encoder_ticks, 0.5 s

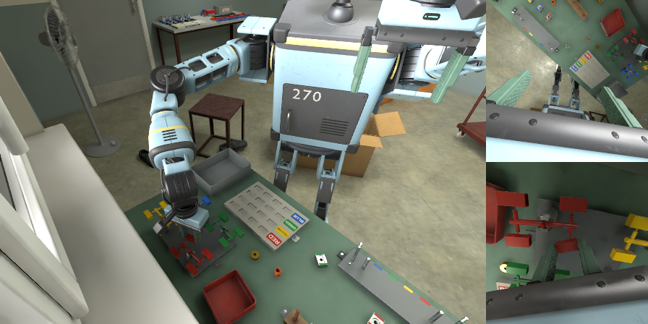R joints 97 39 -112 75 92 -64 44, 537 -295 853, 0 0 -100, -11 -99 0, 33. L joints 134 16 -82 66 -67 115 -122, 474 97 1338, -1 0 -100, 0 -100 0, 110. Torso joints 493. Base. Camera 921 -23 1509, -74 -22 -64, -29 96 1
3153,2488,778,2906,3089,1315,2547,33,3568,2228,1116,2805,1281,3362,660,110,493,0,0,2048

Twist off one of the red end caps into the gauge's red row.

3193,2530,769,3018,3069,1298,2668,24,3569,2229,1117,2806,1281,3362,661,110,493,0,0,2048
